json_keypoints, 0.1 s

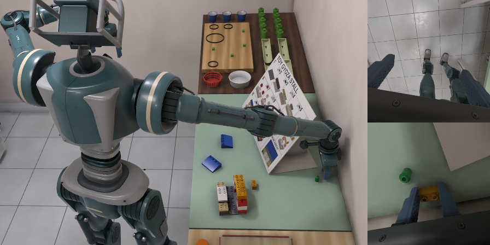R 381 -689 17, 2 -8 -100, 95 32 0, 31. L 428 213 353, 0 0 -100, 0 -100 0, 110. Base. Camera -821 -687 1257, 69 32 -65, 38 -92 -6
{"right": {"points": [378.5, -679.8, 137.1, 357.2, -696.9, 17.5, 405.4, -680.8, 17.4]}, "left": {"points": [428.4, 213.3, 473.2, 428.3, 148.1, 353.3, 428.3, 278.1, 353.1]}, "base": [0.0, 0.0, 0.000]}

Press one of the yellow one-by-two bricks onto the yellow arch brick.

{"right": {"points": [378.6, -679.7, 138.1, 371.2, -692.3, 18.5, 391.4, -685.5, 18.4]}, "left": {"points": [428.7, 213.4, 473.2, 428.5, 148.3, 353.3, 428.6, 278.3, 353.2]}, "base": [0.0, 0.2, 0.000]}
